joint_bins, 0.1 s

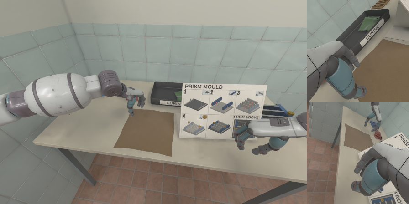R joints 142 92 -122 130 105 -54 -32, 484 -330 161, 0 1 -100, 44 90 1, 24, tips 22 36 153, 30 80 154, 6 81 155. L joints 96 55 -78 115 57 -61 39, 708 153 109, -1 -1 -100, -90 43 0, 60, tips 21 -18 153, 30 -98 154, 6 -99 154. Torso joints 460. Base. Head 6 40. Camera 212 8 587, 76 7 -64, 10 -100 0

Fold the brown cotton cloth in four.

126 124 128 130 122 133 140 57 128 126 128 128 130 128 128 130 128 127 128 128 128 127 128 130 129 128 128 128 128 128 128 128 128 128 128 128 128 128 128 128
